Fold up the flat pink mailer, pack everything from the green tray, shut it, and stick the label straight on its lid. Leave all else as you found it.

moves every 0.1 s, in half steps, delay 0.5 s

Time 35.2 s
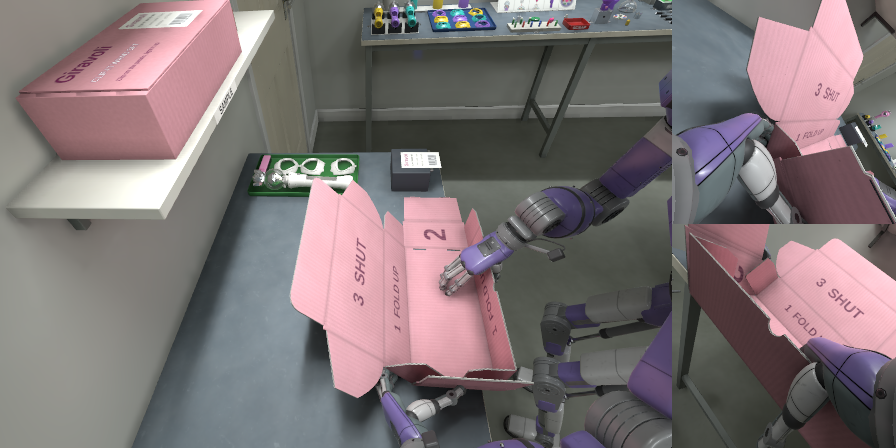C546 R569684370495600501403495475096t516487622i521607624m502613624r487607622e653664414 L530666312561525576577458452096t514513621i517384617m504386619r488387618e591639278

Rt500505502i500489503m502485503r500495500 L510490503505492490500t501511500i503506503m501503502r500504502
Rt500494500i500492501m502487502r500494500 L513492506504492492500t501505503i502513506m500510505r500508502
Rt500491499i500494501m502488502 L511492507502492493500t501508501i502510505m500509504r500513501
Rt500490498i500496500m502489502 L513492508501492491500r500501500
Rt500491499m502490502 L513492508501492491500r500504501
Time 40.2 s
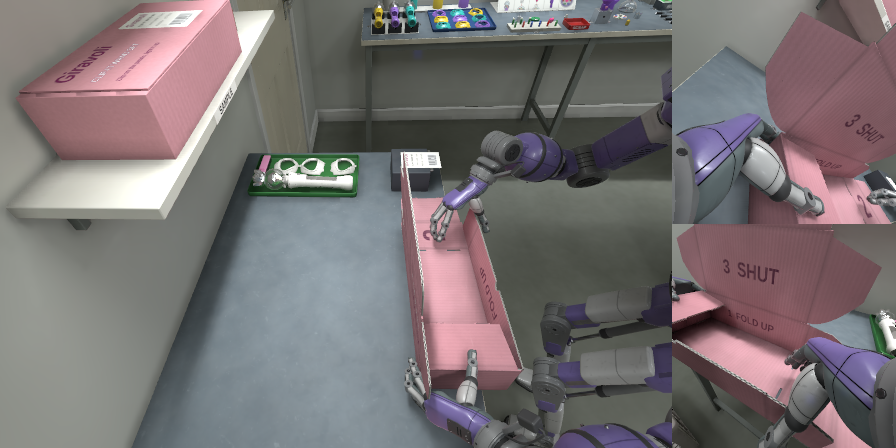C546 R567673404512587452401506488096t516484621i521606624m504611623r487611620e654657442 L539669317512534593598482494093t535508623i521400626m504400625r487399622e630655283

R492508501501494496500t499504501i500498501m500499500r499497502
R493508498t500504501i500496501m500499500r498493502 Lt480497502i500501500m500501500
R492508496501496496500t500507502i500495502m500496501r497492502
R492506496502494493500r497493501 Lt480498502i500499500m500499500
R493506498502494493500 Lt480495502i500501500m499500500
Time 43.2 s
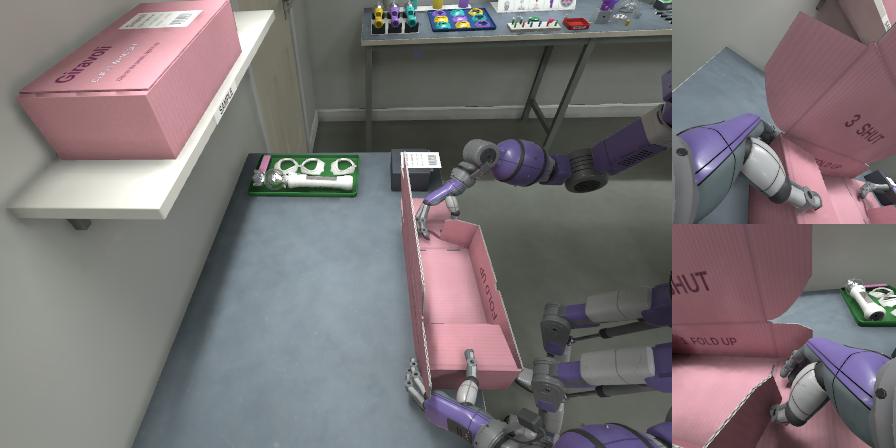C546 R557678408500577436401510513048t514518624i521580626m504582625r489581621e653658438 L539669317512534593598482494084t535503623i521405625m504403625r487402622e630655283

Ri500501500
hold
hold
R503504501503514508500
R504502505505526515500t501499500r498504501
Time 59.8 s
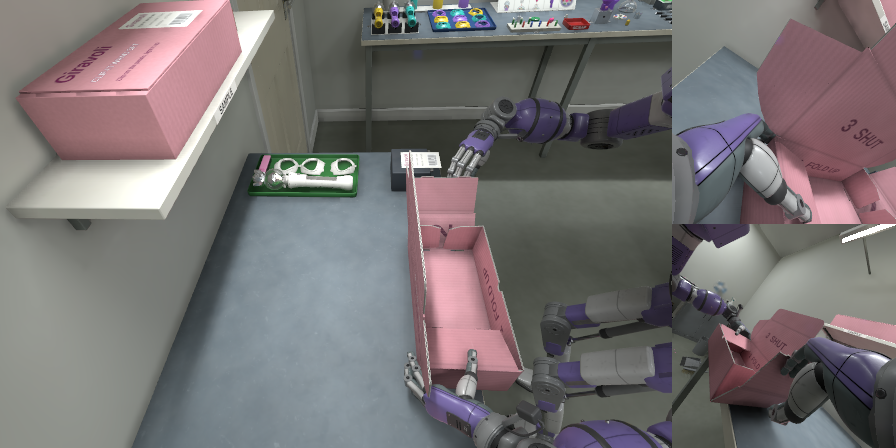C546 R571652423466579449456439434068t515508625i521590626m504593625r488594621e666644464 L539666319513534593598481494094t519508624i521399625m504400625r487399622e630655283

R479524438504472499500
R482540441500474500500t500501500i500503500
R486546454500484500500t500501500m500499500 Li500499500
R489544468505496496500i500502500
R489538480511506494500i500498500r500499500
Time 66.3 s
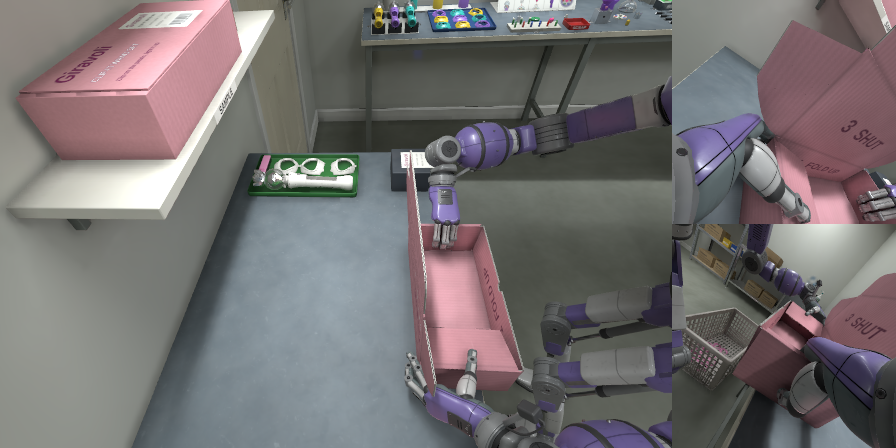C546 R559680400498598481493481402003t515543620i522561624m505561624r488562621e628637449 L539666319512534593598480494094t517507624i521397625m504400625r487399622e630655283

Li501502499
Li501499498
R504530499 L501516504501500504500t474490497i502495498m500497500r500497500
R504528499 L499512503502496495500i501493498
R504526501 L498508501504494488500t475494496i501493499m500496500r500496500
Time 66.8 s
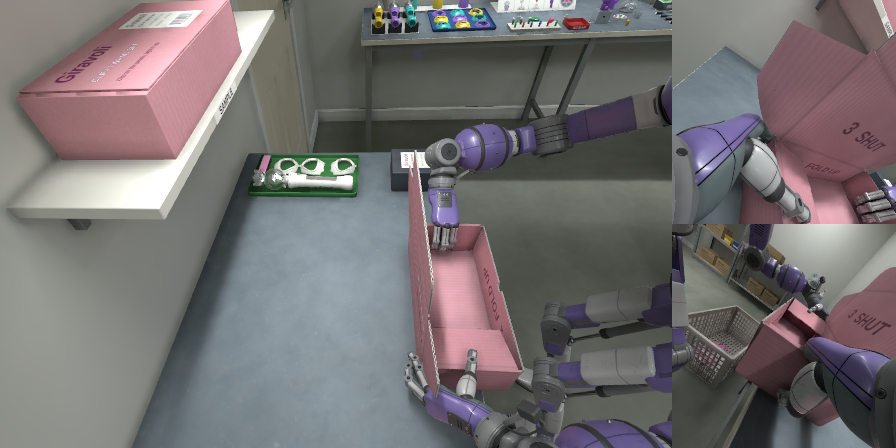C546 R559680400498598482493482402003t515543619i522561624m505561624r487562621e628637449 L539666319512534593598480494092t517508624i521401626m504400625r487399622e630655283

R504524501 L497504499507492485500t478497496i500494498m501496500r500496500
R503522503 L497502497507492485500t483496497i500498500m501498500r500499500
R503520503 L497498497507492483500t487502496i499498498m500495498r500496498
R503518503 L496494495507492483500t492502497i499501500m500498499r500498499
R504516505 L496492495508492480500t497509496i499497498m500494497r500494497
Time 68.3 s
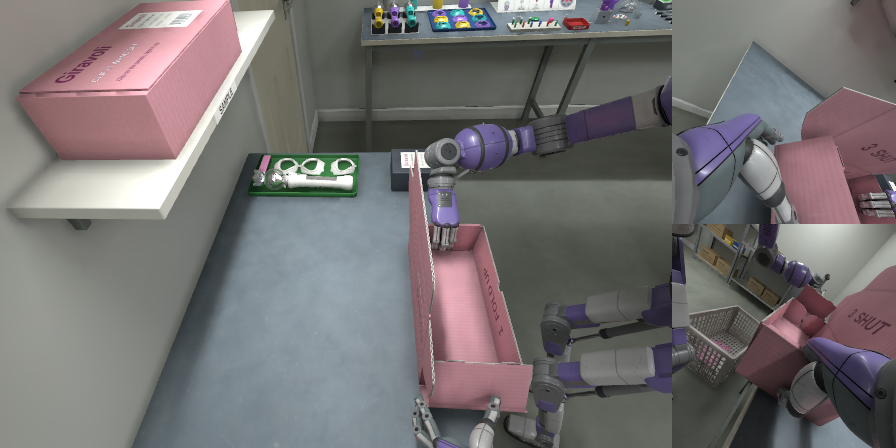C546 R559680400498598482493482402003t515543619i522561625m505562624r487562621e629637449 L541662295518539590594467496096t507515620i521396625m504391623r487390620e626645270

L549490477461534560500t500498501i500499499r500504500
L555498481466538562500t500499500i500493498
L554504484471540563500t500488502i500498500m500503501r500504500
L550512481473542562500t500497500i500496498m500504500r500502500
L544518487476546561500t500499500i500498499m500505500r500504500
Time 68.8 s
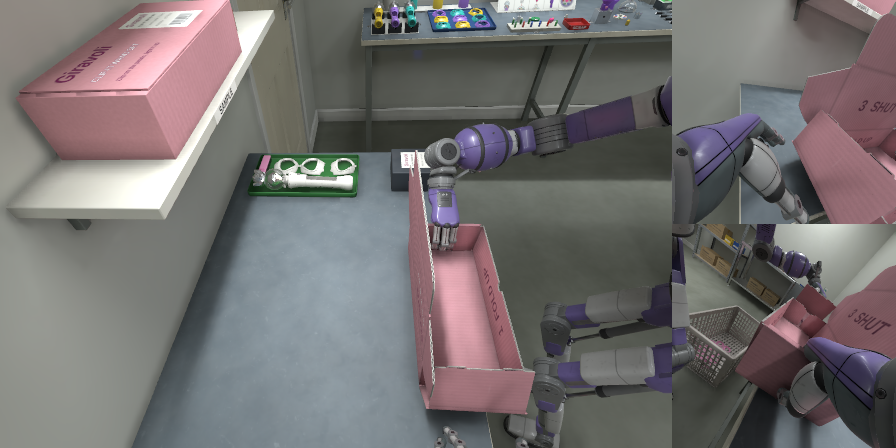C546 R559680400498598482493482402003t515543619i522561624m505562624r487562621e628637449 L549660282508575565598505482091t515506625i521405627m504395625r487397622e636644269

L537520504485552560500t500503499i500501499m500504500e496522527
L521516531494552551500m500503500
L499506564502548531500i500503500
L478498586506544513500t500503500i500503500m500503500
L470492591508542504500t500488503i500510501m500506500e458494483
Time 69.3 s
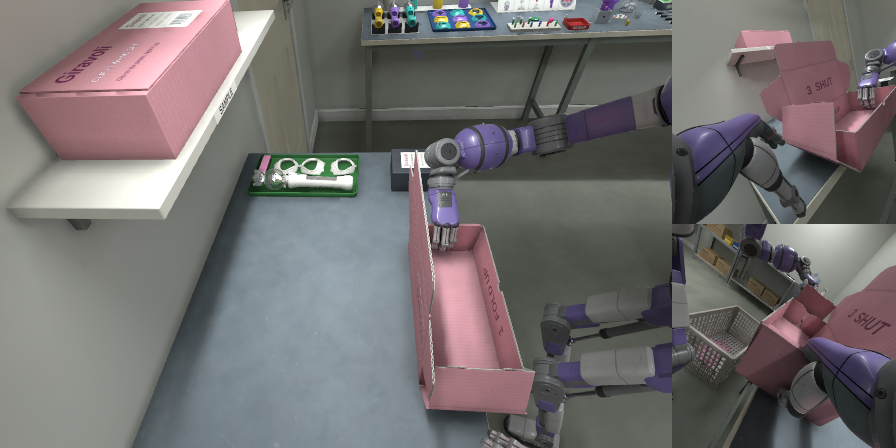C546 R559680400498598482493482402003t515543619i522561624m505562624r487562621e628637449 L562662277480587545569545444086t515503625i521401626m504401625r487401622e646648276

L468492591506544500500t500499500i500499500m500501500e451488474
L469494589502544499500t501486501i500504501m500502500
L464498586493538498500t501482500i500507501m500504500r500503500
L462502587480526492500t501469498i500517501m500509500
L468510574467512490500t501480498i500512500m500507500r500505500
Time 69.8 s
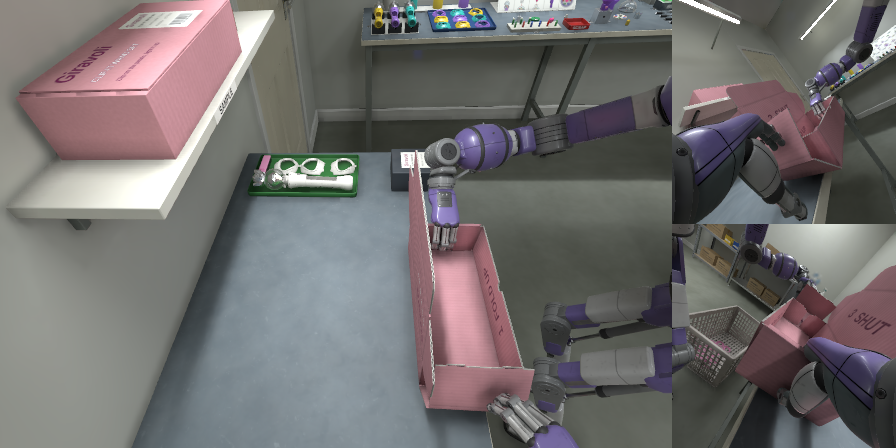C546 R559680400498598482493482402003t515543619i522561624m505562624r487562621e628637449 L561662293478579557527561425082t515504625i521407626m504406625r487403622e638652278

L478520552458504493500t501481495i500512498m500508499r500504500
L487526530457500498500t501489496
L494532519461498498500t499497499i500499499m500501500r500502500
L496532514468496500500t498505500i500495500m500501501r500507500
L499530509475496500500t498511500i500491500m500498501r500506500
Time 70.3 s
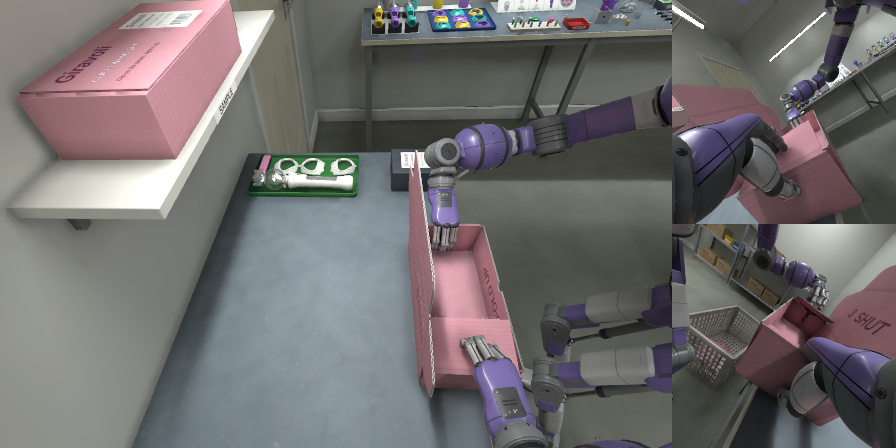C546 R559680400498598482493482402003t515543619i522561624m505562624r487562621e628637449 L553663314499586550507550414043t516476626i521421627m504414625r487407622e622649275

L499526503478496499500t499507500i500496500m500502501r500507500
L497520499481496500500t500505499m500502500
L497518499483496499500t500495500i500503500m500502500r500504500
L499516498483494499500t501490499i500505499m500502499r500506500
L499516496483494499500i500505500
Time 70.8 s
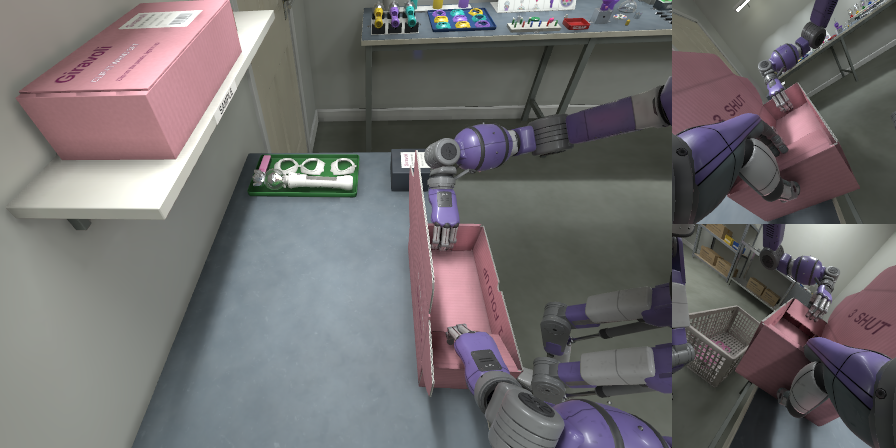C546 R559680400498598482493482402003t515543619i522561624m505562624r487562621e628637449 L552669317500598520508520402051t515484625i521420626m504417625r487414622e619645271

L499514496485496499500t500493499i500504500m500502500r500501500
L501514496489500499500t500495499i500503500m500503500r500501500
L502512493494510500500t500496500i500503500m500503500
L502510493499516498500t500497500i500503500m500503500r500501500
L502510493501518497500t500497500i500504500m500503500
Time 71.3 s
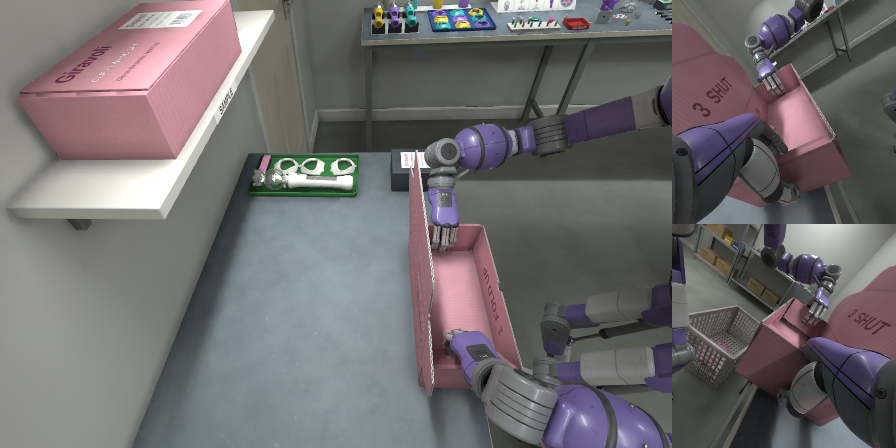C546 R559680400498598482493482402003t515543619i522561624m505562624r487562621e628637449 L552673316499600504512504401045t515480624i521422625m504418625r487420621e619643269

L504510492502520499500t500497500m500503500r500501500
L505508490500520500500i500505500m500503500
L501506491502516499500t500497500m500503500
L500504494506508500500t500496499i500506499m500503500r500501500
L501504496510502499500t500495499i500507499m500504500
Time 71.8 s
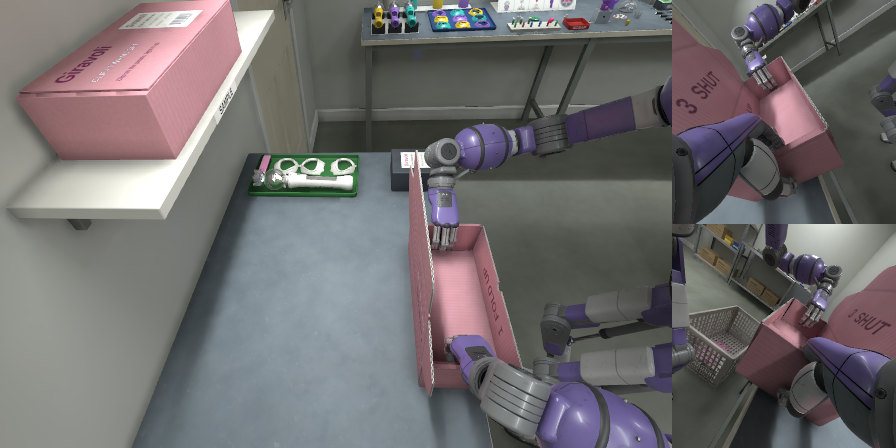C546 R559680400498598482493482402003t515543619i522561624m505562624r487562621e628637449 L552675315500600500504500400037t516475624i521424625m504422625r487420621e617642268

L500504494510500499500t500494499i500508499r500501500
L498502494510500499500t500495499i500509498m500504499r500502500
L498502494513500500500t500494499i500510498m500505499
L497500492515500499500t500495499i500511498m500506499r500502500
L497500492515500499500t500494498i500511498r500502500
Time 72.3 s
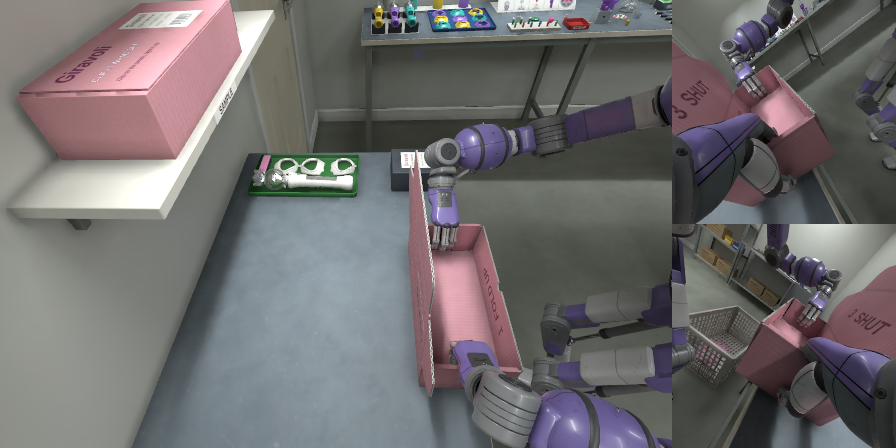C546 R559680400498598482493482402003t515543619i522561625m505562624r487562621e628637449 L553677313500600504492504400029t516470623i521426626m504425625r487422622e616641268

L498500494515498499500t501494498i500513498m500506499r500502500
L500500494515498499500t501494498i500514497m500507498r500502500
L498498494513500500500t501493498r500503500
Lt501492498i499515497m500508498
L499498496502500499500t501491497i499515496r500503499
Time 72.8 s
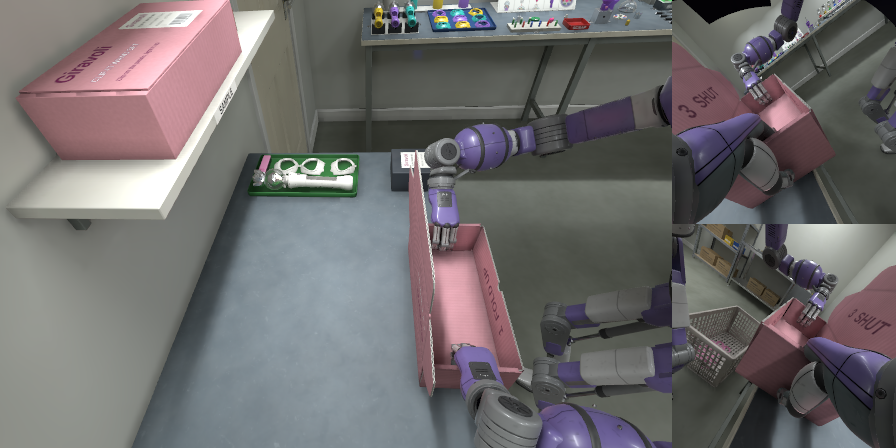C546 R559680400498598482493482402003t515543619i522561625m505562624r487562621e628637449 L553677313501599516492516402023t516464622i521427626m504426626r487424622e618643269

Li499516496m500508497r500503499
Lt501489496i500516496
Lt501488496i500517496m500508497
Lt501487495
Lt501486495i499518495m501509497
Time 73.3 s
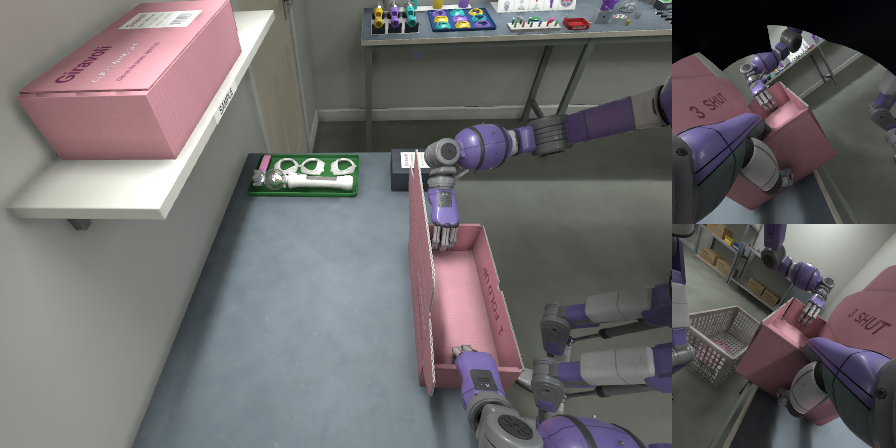C546 R559680400498598482493482402003t515543619i522561625m505562624r487562621e628637449 L553677313501597524492524403021t516463622i521427626m504427626r487426622e618644270

Lt502485494r500503500
Li499519495
Lt502484493i500520494m500510497
Lt502481492i500521494m500511497r501504499
hold
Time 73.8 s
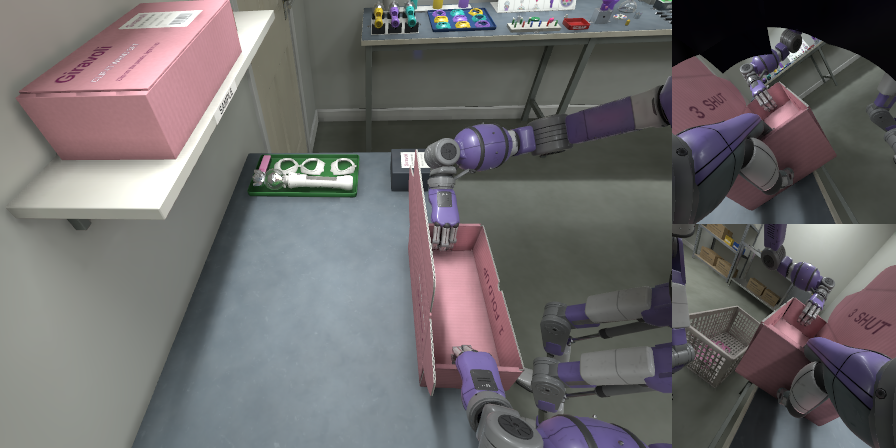C546 R559680400498598482493482402003t515543619i522561625m505562624r487562621e628637449 L553677313502597524492524403020t516463622i521428626m504427625r487427621e618644270

Lt502479491i499521493m500511496r500504499
Lt502478490i499521493
Lt502477489i499521493m500510496
hold
hold
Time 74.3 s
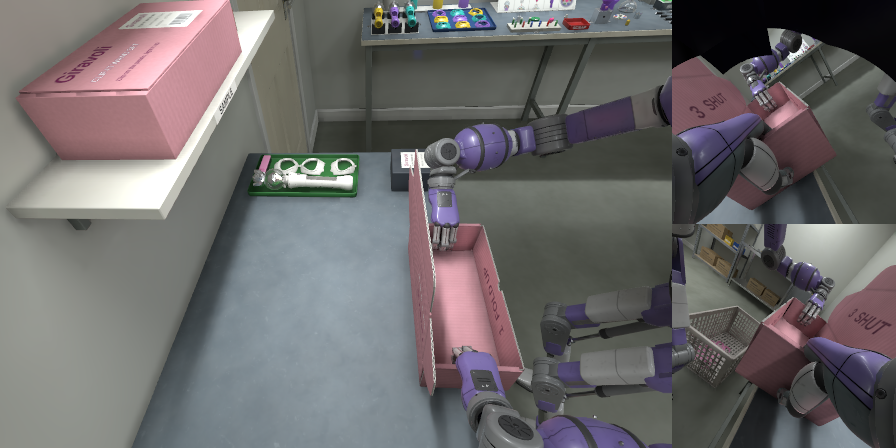C546 R559680400498598482493482402003t515543619i522561625m505562624r487562621e628637449 L553677312501597524492524403016t516462621i522431625m504430625r488429621e618644270

Lt503478490m500508498r500502500
hold
L498502501497500499500
L499502503496500499500t503477489i499519494m501508498r500503500
L499500504494500500500
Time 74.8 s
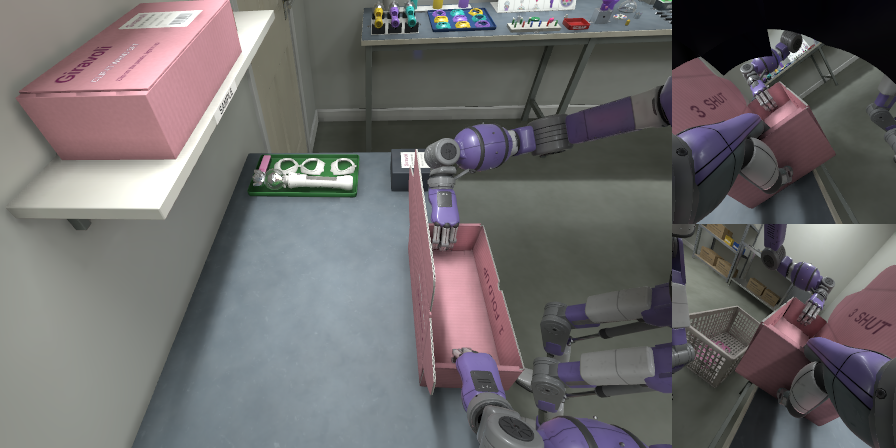C546 R559680400498598482493482402003t515543619i522561624m505562624r487562621e628637449 L553677312501597524493524403010t516460621i522435625m504434624r487432620e618644270

L499500504492500501500t502479490i498517494
L499500504494500500500t501483493i498513496m500504499
L499502504494500500500t501490497i499507498m500502500
L499502504494500500500t501497499i501502500m500501500
L499502504494500500500t501499500i501499500m500499500r500499500
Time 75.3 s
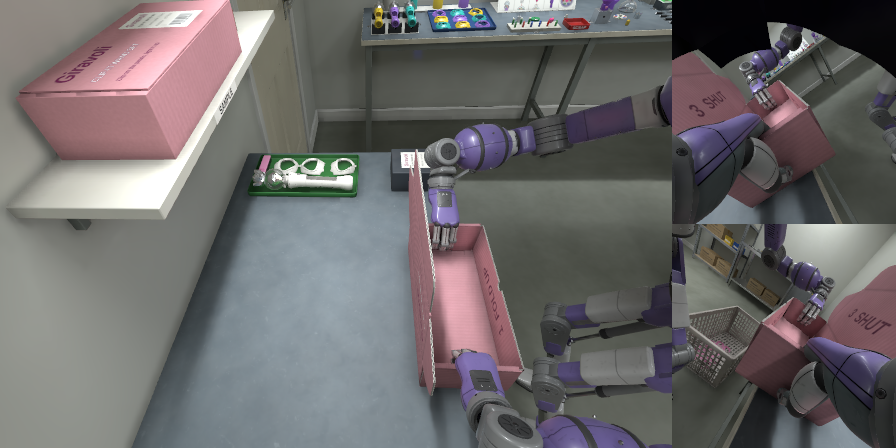C546 R559680400498598482493482402003t515543619i522561624m505562624r487562621e628637449 L553677312502598521493521403008t516460621i522438625m504437624r487435621e618644270

L499502504494500500500t500500499i501499500r500498500
L499502504492500501500t500498499i501500500r500499500
L498502505492500501500t500498499i501500500m500499500r500499500
L498502505494500500500t501501499i500497500m500496500r500497500
L499502504494500502500t500512500i500490500m500490500r500490501
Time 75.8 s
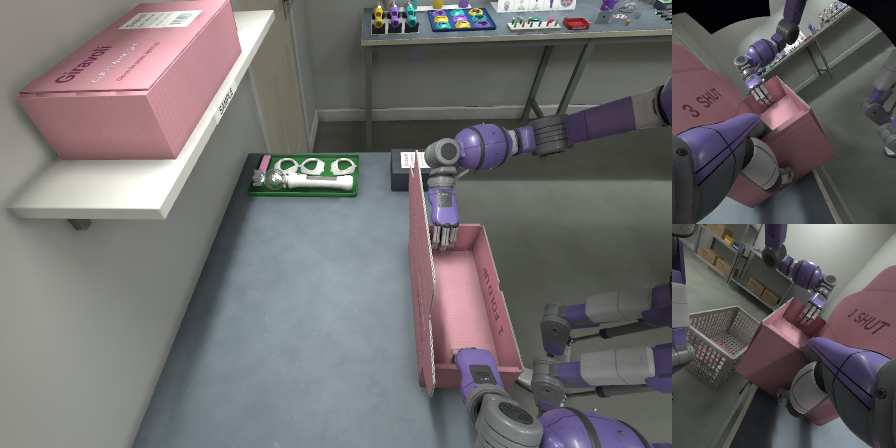C546 R559680400498598482493482402003t515543619i522561624m505562624r487562621e628637449 L553677312501599515493515401010t516462623i521438625m504437624r487436621e618643269

L499502504492500501500t500518501i499489500m500490500r500490501
L499500504484500501500t499518502m500494501r500494501
L499500504477500501500t499506502i499500501m500501501r500502500
L499500503482500502500t499499501
Lt500495500i500502500m500502500
